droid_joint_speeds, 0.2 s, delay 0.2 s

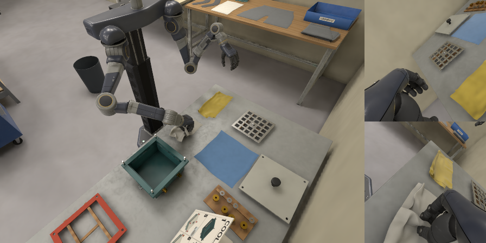R joints 47 67 -103 76 106 -56 -72, 467 -135 16, 0 0 -100, -1 100 0, 0, tips 15 35 125, 22 50 125, 4 51 125, -12 47 122, -27 49 109. L joints 22 25 13 120 26 -108 -29, 440 316 201, 14 -3 -99, -98 17 -14, 55, tips 15 -12 124, 21 -82 126, 4 -82 126, -13 -83 122, -27 -84 109. Torso joints 647. Base. Camera 976 -631 916, -47 44 -76, 73 68 -5

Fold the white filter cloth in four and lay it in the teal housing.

[0.00, 0.00, 0.00, 0.00, 0.00, 0.00, 0.00, 1.00, 0.000, 0.000, 0.000, 0.000, 0.000, 0.000, 0.000, 0.000, 0.000, 0.000, 0.000, 0.000, 0.000, 0.000, 0.000, 0.00, 0.00, 0.00, 0.00, 0.00, 0.00, 0.00, 0.42, 0.000, 0.000, 0.000, 0.000, 0.000, 0.000, 0.000, 0.000, 0.000, 0.000, 0.000, 0.000, 0.000, 0.000, 0.000, 0.000, 0.000, 0.000, 0.00]
